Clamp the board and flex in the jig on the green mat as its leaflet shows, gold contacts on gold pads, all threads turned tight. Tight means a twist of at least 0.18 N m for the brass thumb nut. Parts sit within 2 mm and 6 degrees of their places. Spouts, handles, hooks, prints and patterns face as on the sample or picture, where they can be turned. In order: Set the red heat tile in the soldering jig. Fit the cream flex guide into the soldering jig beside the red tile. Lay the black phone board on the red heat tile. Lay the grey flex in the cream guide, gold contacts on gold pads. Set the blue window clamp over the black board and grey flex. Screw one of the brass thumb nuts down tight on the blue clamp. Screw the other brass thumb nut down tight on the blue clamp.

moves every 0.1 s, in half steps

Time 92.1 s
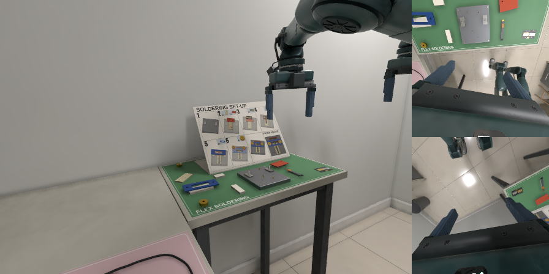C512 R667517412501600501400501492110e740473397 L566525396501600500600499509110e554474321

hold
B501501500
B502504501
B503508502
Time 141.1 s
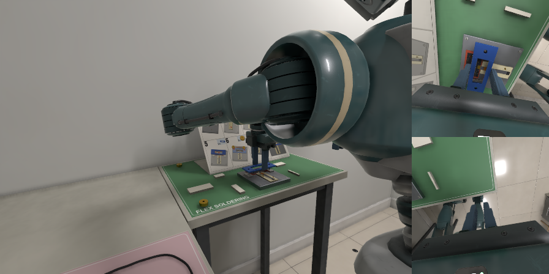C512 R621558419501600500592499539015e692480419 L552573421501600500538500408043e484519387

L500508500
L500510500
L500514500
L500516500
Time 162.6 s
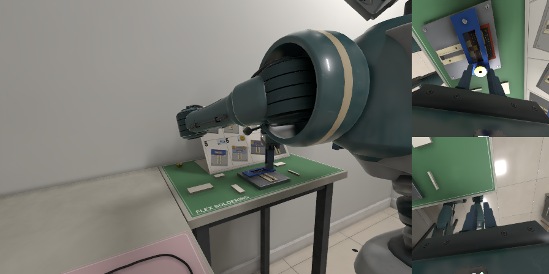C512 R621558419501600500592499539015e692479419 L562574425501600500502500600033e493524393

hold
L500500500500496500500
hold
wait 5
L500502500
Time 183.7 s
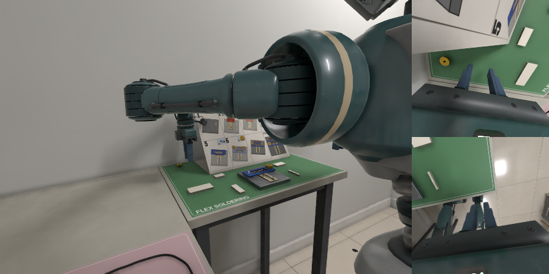C512 R621558419501600500592499539015e692479419 L484568441501600499545499411034e468506367

L459500555499410502500
L458500557501406503500e527498547
L458500557502408501500e531494549
L461506551502416501500
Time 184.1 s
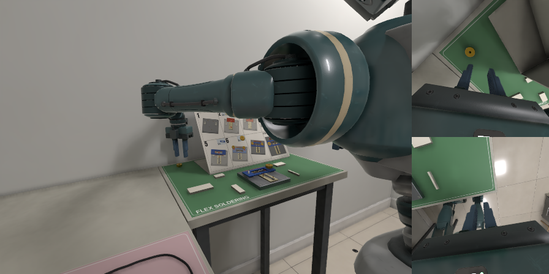C512 R621558419501600500592499539015e692479419 L474568454501600500592499460034e474506377

L466516545500428500500
L479530527500456500500
L491536511502482501500
L499526502
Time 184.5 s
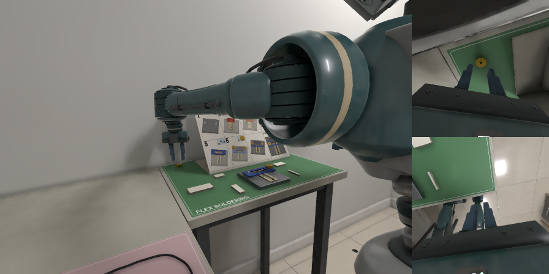C512 R621558419501600500592499539015e692479419 L471574458501600500599499488034e480509384

L500508500
L500500500500500500500
hold
L500500500
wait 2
L500514507500500500503
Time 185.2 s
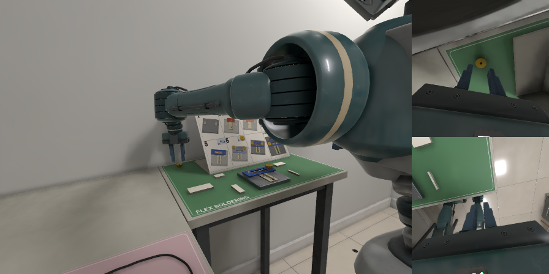C512 R621558419501600500592499539015e692479419 L471575458501600500599499488034e480510384

L502530515
L503534514
L500528504
L498516499
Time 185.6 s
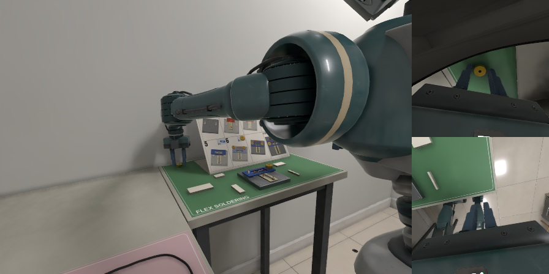C512 R621558420501600500592499539015e692479419 L471581461501600500599499488037e484513387

hold
hold
hold
L500500500500500500463
hold
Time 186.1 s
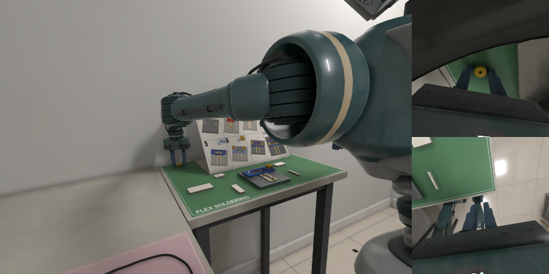C512 R621558419501600500592499539015e692479419 L471582460501600500599499488033e484514387

hold
hold
hold
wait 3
L500480500
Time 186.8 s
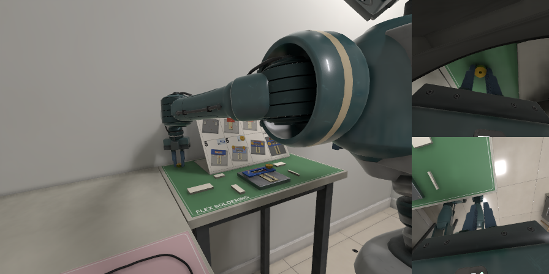C512 R621558419501600500592499539015e692479419 L471582460501600500599499488024e484514387

L500458500
L502434492500496500500
L505426480500492500500
L513450452500480500500e450466444
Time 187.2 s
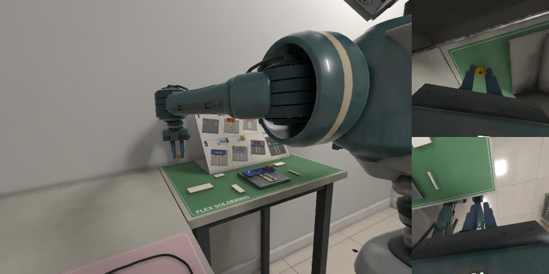C512 R621558419501600500592499539015e692479419 L472569459501600500600499491024e480508384

L522482422500466500500
L538500404498452499500
L556502405498442499500
L579502421498436499500
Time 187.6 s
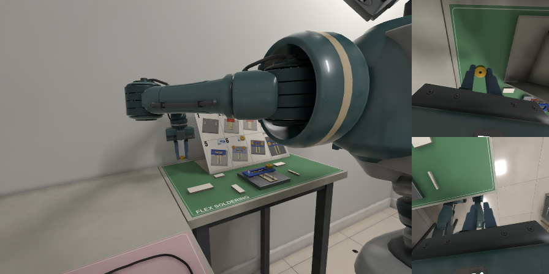C512 R621558419501600500592499539015e692480419 L480567440500600501597500524024e468505365

L596500439498430499500
L605502454498428499500e498496496
L610502462498428499500e504496512
L611502467498428499500e510498525
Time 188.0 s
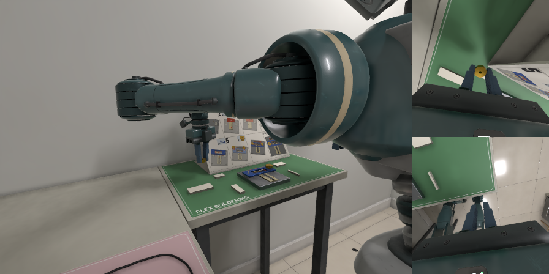C512 R621558419501600500592499539015e692479419 L502567429500600501571500570024e466505362

L610502466498428499500e513500532
L612502466498428499500e518500539
L608500465500428500500e525502543
L604502468500432500500e526504549
